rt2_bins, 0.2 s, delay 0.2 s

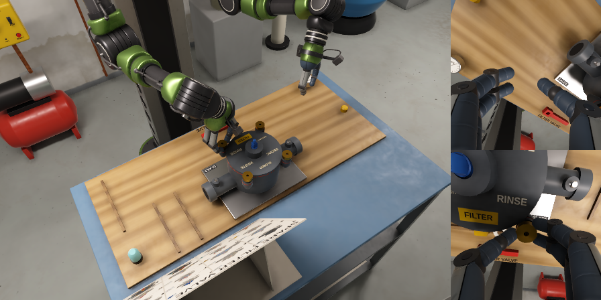R 520 -64 153, 0 1 -100, 23 -97 -1, 17, tips 0 -19 145, 12 17 146, -12 15 146. L 496 252 189, 1 0 -100, 53 -85 0, 30, tips 0 24 145, 12 -23 147, -12 -23 146. Base. Camera 1060 -338 903, -54 28 -79, 52 86 -5

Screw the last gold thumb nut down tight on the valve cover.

0 128 128 128 128 128 81 250 128 131 126 128 125 127 128 126 127 128 128 128 128 128 128 193 128 128 128 128 128 128 128 128 128 128 128 128
